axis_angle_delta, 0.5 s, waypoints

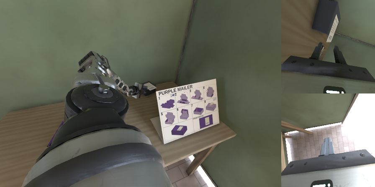R 434 -220 980, 50 0 -87, 0 -100 0, 0. L 370 704 887, 81 41 -41, 36 20 91, 39. Base. Head 68 36. Camera 73 81 1350, 31 75 -59, 92 -38 0

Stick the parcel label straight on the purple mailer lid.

right position: 0.0 0.0 0.0
left position: 4.0 1.2 -2.1; rotation: 0.03 0.43 -0.90 2.1
